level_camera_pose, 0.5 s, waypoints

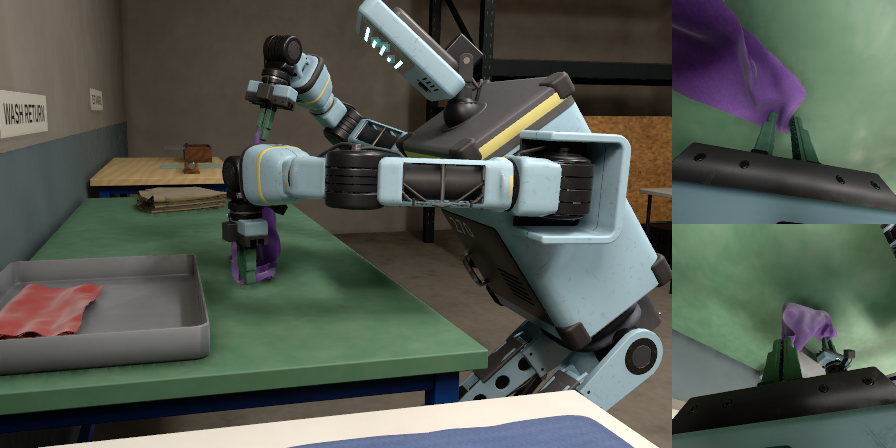R -175 54 1574, -23 96 -18, 91 15 -38, 2. L -176 326 1286, 0 100 1, 49 1 -87, 20. Base. Camera 339, 0 17 99, 100 -1 0
R456514643477596482591515462002 L456581571500600501549501413020 B500500500

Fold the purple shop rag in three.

L456582572500600501550501414022
